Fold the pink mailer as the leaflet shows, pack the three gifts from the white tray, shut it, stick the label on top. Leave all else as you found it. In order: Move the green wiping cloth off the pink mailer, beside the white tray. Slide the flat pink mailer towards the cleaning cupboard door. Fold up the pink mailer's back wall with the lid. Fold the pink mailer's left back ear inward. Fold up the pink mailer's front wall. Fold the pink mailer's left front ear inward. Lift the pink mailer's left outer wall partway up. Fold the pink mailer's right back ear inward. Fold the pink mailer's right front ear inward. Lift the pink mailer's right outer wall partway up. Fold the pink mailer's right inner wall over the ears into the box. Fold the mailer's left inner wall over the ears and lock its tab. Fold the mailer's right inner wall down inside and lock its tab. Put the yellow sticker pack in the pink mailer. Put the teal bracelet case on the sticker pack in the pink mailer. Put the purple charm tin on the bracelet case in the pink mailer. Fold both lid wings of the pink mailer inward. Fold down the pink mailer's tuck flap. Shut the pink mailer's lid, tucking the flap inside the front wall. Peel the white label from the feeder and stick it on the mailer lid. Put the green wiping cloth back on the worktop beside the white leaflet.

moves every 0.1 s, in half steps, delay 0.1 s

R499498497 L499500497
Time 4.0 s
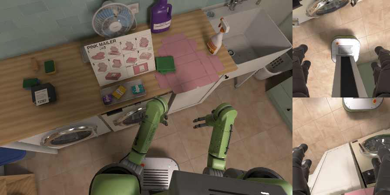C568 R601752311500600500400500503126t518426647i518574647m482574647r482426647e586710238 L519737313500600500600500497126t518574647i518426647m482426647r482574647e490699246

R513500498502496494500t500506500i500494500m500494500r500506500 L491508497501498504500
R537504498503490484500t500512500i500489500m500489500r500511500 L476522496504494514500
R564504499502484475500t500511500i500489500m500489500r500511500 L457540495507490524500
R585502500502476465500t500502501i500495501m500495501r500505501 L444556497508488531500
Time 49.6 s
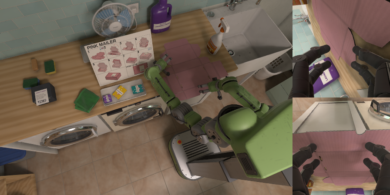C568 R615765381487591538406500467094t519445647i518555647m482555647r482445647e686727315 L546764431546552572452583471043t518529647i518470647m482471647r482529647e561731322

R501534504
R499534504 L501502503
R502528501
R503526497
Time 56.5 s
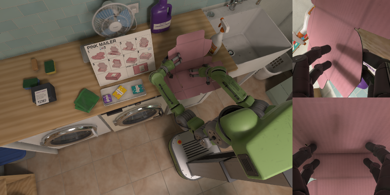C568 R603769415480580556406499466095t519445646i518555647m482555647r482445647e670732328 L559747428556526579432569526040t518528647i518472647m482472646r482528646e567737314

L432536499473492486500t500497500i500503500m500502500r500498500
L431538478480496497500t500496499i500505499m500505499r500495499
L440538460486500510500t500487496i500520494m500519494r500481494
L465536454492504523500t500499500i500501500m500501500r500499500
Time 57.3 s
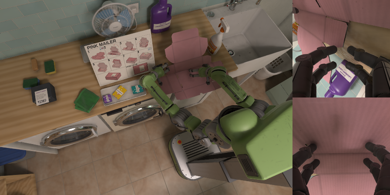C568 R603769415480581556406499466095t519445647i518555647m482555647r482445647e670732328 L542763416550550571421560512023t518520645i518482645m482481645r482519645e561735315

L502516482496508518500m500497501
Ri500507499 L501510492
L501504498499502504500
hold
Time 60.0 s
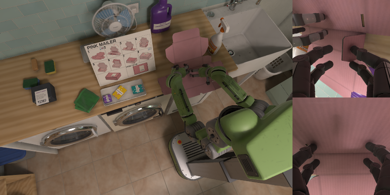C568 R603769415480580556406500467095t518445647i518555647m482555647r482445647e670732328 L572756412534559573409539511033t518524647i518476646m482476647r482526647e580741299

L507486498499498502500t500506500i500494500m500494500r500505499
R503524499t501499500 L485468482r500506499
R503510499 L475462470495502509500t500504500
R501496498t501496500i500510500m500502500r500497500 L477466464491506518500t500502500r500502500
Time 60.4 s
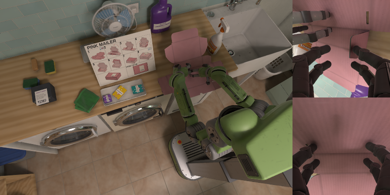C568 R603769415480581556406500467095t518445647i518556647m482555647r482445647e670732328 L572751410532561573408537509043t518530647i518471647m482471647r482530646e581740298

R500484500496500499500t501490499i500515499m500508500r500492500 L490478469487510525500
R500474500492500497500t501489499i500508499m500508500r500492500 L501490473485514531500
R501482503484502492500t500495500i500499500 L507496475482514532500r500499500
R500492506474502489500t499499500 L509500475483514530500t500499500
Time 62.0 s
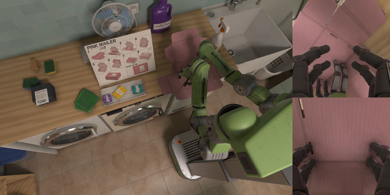C568 R602771419506600502405506469112t518436647i518564646m482563647r482436647e648712358 L575750388492596527420478556045t518530647i518470647m482470647r482530646e584730306

R501520496m500501500 L540518470513534511500
R501524496 L541520474513532511500
R501528496 L539520473512532513500
R501534496i500500501 L538520475512532513500
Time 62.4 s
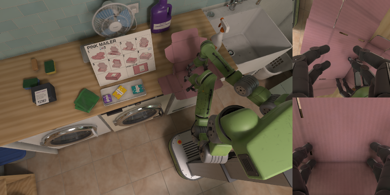C568 R602772419503600502405503469112t518436647i518564646m482563646r482436647e648713358 L584754381492592538439465571045t518530647i518470647m482470647r482530646e586737294

L539520473512532513500
L536520475512532513500
Ri500499502m500501501 L536522475514530515500
L536522475514530515500
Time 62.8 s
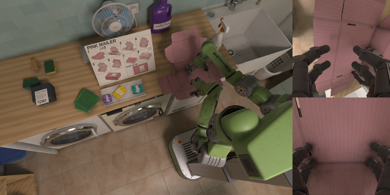C568 R602772419500600501405501468112t518436647i518564646m482563646r482436647e649713358 L593758375492587549462452579045t518530647i518470647m482470647r482530646e584741281

Rm500502501 L536520477513530517500
L533518478511526517500
L528516482509520512500
L519512488507516509500
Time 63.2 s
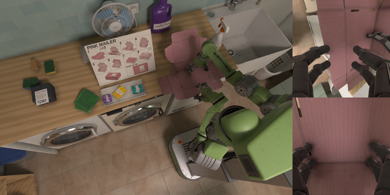C568 R602772419500600501405500468112t518436647i518564647m482563647r482436647e649713358 L601762370492581559485441579045t518530647i518470647m482470647r482530646e578742270

Ri500499501 L508506496
hold
Rm500503500 L497502503
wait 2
Rm500503499
L495502502
L492502504
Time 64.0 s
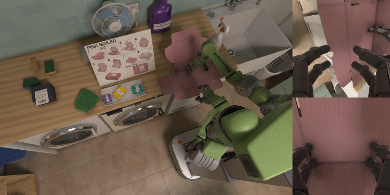C568 R602772419500600501405500468112t518436647i518564647m482563647r482436647e649714358 L604763369493579561491438578045t518530647i518470647m482470647r482530646e575742267

hold
Ri500499501m500500501
Rm500499500
Rm500498500
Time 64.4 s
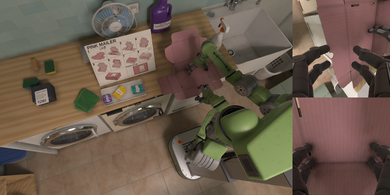C568 R602772419500600500405500468112t518436647i518564646m482566646r482436647e649713358 L603763369493579561491439578045t518530647i518470647m482470647r482530646e575742267

Ri500499502 L497508501
Rm500497501 L497526501
L497546501
Rr500501500 L498556506
L493552513
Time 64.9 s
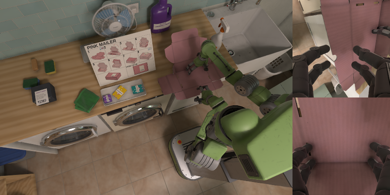C568 R602772419500600500405500468112t518436647i518564646m482565646r482436647e649713358 L603768369493579561491439578045t518530647i518470647m482470647r482530646e574742265

L487530530
Rm500497501 L484506539i500501500m500501500
Ri500500502 L487484536
L491468526t500496500i500504500m500504500r500497500
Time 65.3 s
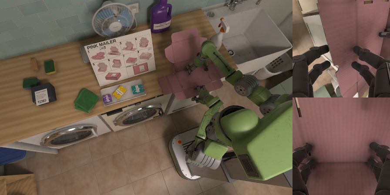C568 R602772419500600500405500468112t518436647i518564646m482565647r482436647e649713358 L601775374493579561491439578044t518530647i518470647m482470647r482530646e577743267

L492458516500498500500t500495500i500505500m500505500r500496500
L493452513502494501500t500495500i500501500m500505500r500492500
Rm500497500 L491450518504488501500t500495500m500500499r500496501
L487452530504484501500t500495500i500502499m500501499r500496500
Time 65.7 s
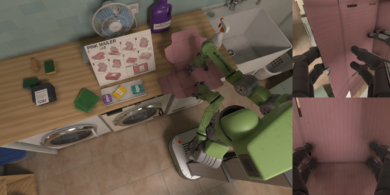C568 R602772419500600500405500468112t518436647i518564647m482564647r482436647e649713358 L600767377492579561490438578041t518526647i518468647m482471647r482526646e580743271

L484462539506482502500t500495500i500502499m500502499r500495500
L481474546508482501500t500496500i500502499m500501500r500495500
Ri500499501m500499500 L479488552508488501500t500499500r500498500
L479500554506494502500t500492497i500516497m500516497r500489496
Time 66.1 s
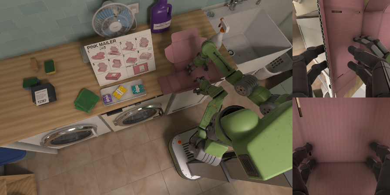C568 R602772419500600500405500468112t518436647i518564647m482563647r482436647e649713358 L597759384484576563481435574040t518520647i518463647m482466647r482521647e583744280

L483510549506496502500t500487495i500523495m500523494r500483493
Rm500500501 L486512533t500491496i500518496m500519496r500487495
L499500497500500500500t500502500i500509499m500508499r500501500
L508492467491500497500t500514504i500498502m500493503r500515505
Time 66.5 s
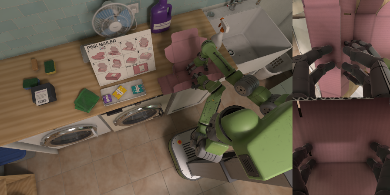C568 R602772419500600500405500468113t518436647i518565647m482563646r482436647e649713358 L594760393481574564479433571015t518509643i518477644m482483643r482507641e585744286

Rm500501500r500499500 L507498456479496493500t500518504i500492503m500487504r500521505
Ri500498501e491506495 L502506458470494489500m500488503e507498522
Rm500501500e491514497 L492504461465496490500m500491502
L482498468463498489500
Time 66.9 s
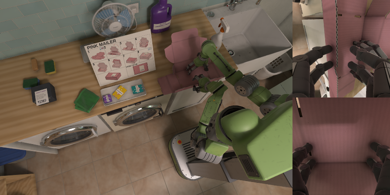C568 R602772419500600501405500468112t518436647i518565647m482563647r482436647e649713358 L596759384483583553475444579036t518526647i518474646m482474646r482524646e585744286

L471488486462498489500t500501500m500499500
Rm500502501r500501500 L462476506462500487500m500502499
L455470518462500487500
Ri500497501 L443470522465500485500i500501500
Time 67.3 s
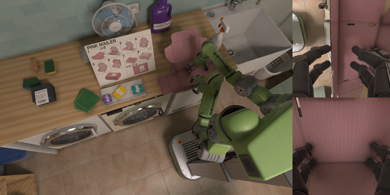C568 R602772419500600501405500468113t518436647i518565646m482563646r482436647e649714358 L591757380491595529470469590041t518528647i518471647m482470647r482528646e587737297

L419474525471502481500m500501500
L404482519479502476500
Rm500502500 L410492502494502468500
L424502486506502466500
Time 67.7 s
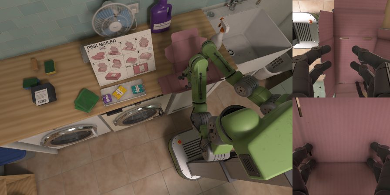C568 R602772419500600501405500468113t518436647i518565646m482563647r482436647e649714358 L575751384505600507469494595040t518528647i518472647m482472646r482528646e582722310

Ri500496502m500503500 L438508478512502466500
L445510476516502467500
Rm500504500 L447512477518502468500
L453516477517504470500
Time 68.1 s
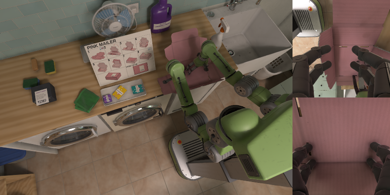C568 R602772419500600501405500468112t518436647i518564646m482563647r482436647e649714358 L562752379531594515469495595040t518528647i518472647m482472646r482528646e575722307

L464524477521510476500
Rm500504500 L474532476526514481500
Rm500505500 L483538477528516487500
L487540476529516489500
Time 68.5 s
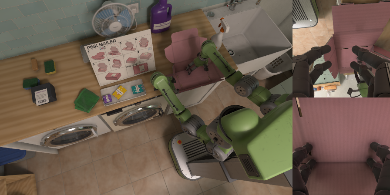C568 R602772419500600501405500468112t518436647i518565647m482563647r482436647e649714358 L554756374549583526474485595040t518528647i518472647m482472646r482528646e572726303

Ri500496501m500505499 L489538477531516492500
L490536480528514493500
Ri500495501m500506499 L491528484523510495500
L493518491516508497500
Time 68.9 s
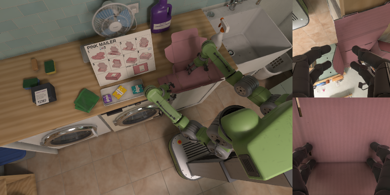C568 R602772419500600501405500468113t518436647i518565646m482563647r482436647e649714358 L553764369558572538483465592040t518528647i518472647m482472646r482528646e573734297

L497510497
hold
Ri500495502m500507499
hold
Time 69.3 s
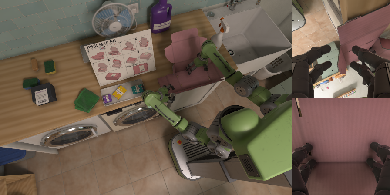C568 R602772419500600501405500468112t518436647i518565646m482563647r482436647e649714358 L552766368561568541486459590040t518528647i518472647m482472646r482528646e574735296

hold
Rm500507499
Rm500507499 L499504502
Ri500494502
Rm500502499
R502530494m500496500
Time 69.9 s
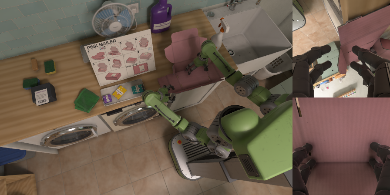C568 R602772419500600501405500468112t518436647i518564646m482569646r482436646e649714358 L552766368561568541486459590040t518528647i518472647m482472646r482528646e574735296

Rm500495501
Ri500495503
L513504507
Rm500498501 L530506513
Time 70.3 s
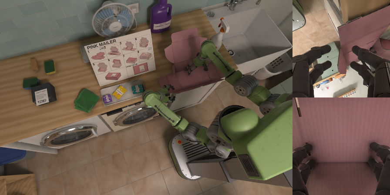C568 R602772419500600500405500468112t518436646i518564646m482566646r482436646e649714359 L552766368561568541486459590040t518528647i518472647m482472646r482528646e574735296

Ri500496503m500498500 L539504522
Rm500497500 L536500532
L521490541497502503500
L502478554494504504500t500499500i500501500m500501500r500499500
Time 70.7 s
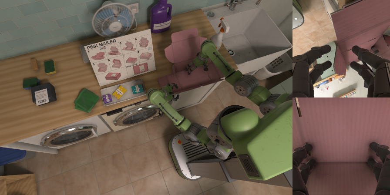C568 R602772419500600500405500468112t518436647i518564647m482564646r482436646e649714359 L560767372561568540486459590040t518528647i518472647m482472646r482528646e577737295

L503474558494506506500t500497500i500503500m500501500r500498500
L515474558493506508500t500491498i500513497m500514497r500487497
L531480549493506508500t500483494i500525491m500526491r500476491
Rm500501500 L539486539494506506500t500475489i500535483m500539482r500465483
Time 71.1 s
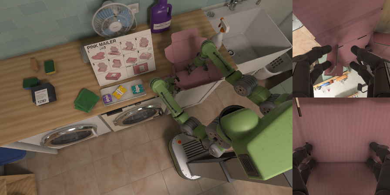C568 R602772419500600500405500468111t518436647i518563647m482563646r482436646e649714359 L562762383559573534492463593032t518524646i518476646m482472647r482524646e572734304

Ri500497502 L539494527494506504500t500480491i500528486m500531485r500473487
L536500517494504504500t500511506i500483508m500485508r500516508
Rr500499500 L535504510495504502500t500513506m500484508
L532504507497504503500t500510505i500483507m500486506r500514506
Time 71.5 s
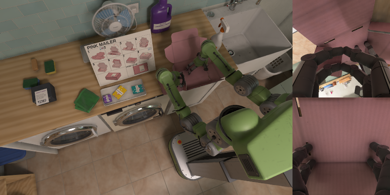C568 R602772419500600500405500468112t518436647i518564647m482564646r482437646e649714359 L570760389557577528498468595000t518510642i518497639m482493640r482506640e572733309

L504502501500500500500t500506502i500490503m500489503r500508502
L468500495503496497500t500501501i500497501r500502501
L437502480507492492500t500504500i500496500m500491501r500504500
L419506465510490491500i500497500m500493500
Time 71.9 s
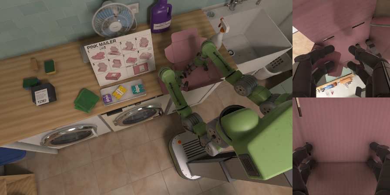C568 R602772419500600500405500468112t518436647i518564647m482564646r482436646e649714359 L571760390557578528498468595027t518522647i518479647m482478647r482521647e573733309

L425504467502484488500m500497500
L443498480489476488500m500502499
L461492490483472488500
L469490498481472487500
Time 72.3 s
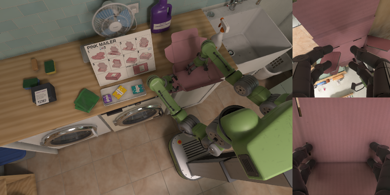C568 R602772419500600500405500468112t518436647i518564647m482564646r482436646e649714359 L556760383559572535483468593033t518524647i518476647m482473647r482524646e569732306

L471490498479474488500
Rr500501500 L471490498479474488500m500501500
L471490498479474486500
L472492496481474487500
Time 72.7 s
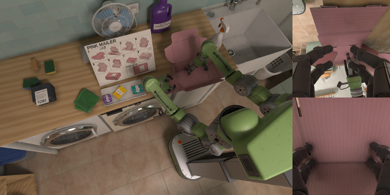C568 R602772419500600500405500468112t518436647i518564647m482564646r482436646e649714359 L550757382558572537462485591033t518525647i518476647m482475646r482524646e566729306

L477500492481474487500
L485508488479474486500
Ri500497502 L493512485479472486500
L493514483481472489500
